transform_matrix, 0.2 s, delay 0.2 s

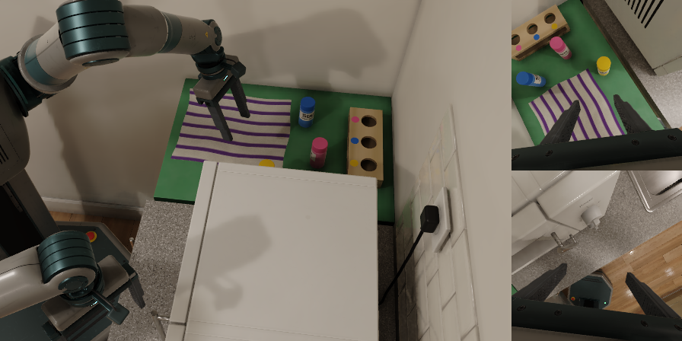R 629 12 1128, 0 0 -100, 0 -100 0, 128. L 387 537 1052, 27 11 -96, 29 -96 -2, 73. Base. Camera 1055 -33 2091, -42 40 -82, 68 73 1
right matrix: 1.000 -0.001 0.000 0.629 -0.001 -1.000 -0.002 0.012 0.000 0.002 -1.000 1.128; gripper: 0.128
left matrix: 0.916 0.293 0.272 0.387 0.274 -0.956 0.106 0.537 0.292 -0.023 -0.956 1.052; gripper: 0.073
base: 0.000 0.000 0.000

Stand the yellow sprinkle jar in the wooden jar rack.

right matrix: 1.000 -0.001 0.000 0.629 -0.001 -1.000 -0.001 0.012 0.000 0.001 -1.000 1.128
left matrix: 0.831 0.405 0.381 0.474 0.367 -0.914 0.172 0.530 0.418 -0.003 -0.909 1.022; gripper: 0.066
base: 0.000 0.000 -0.001
